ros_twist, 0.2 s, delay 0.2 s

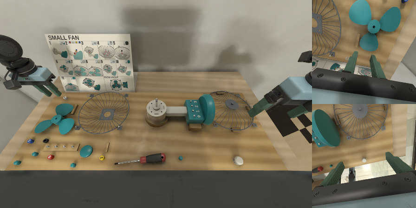R 374 -351 226, 1 0 -100, -2 -100 0, 110. L 527 458 135, -1 -1 -100, 0 100 -1, 33. Base. Head 0 55. Camera 202 0 513, 58 0 -82, 0 -100 0

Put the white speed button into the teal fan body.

right_twist: {linear: {x: 0.000, y: 0.000, z: 0.000}, angular: {x: 0.00, y: 0.00, z: 0.00}}
right_gripper: {position: 0.110}
left_twist: {linear: {x: 0.125, y: 0.086, z: -0.096}, angular: {x: 0.00, y: 0.00, z: 0.00}}
left_gripper: {position: 0.033}
cmd_vel: {linear: {x: 0.000, y: 0.000}, angular: {z: 0.00}}
head: {pan: 0.00, tilt: 0.00}
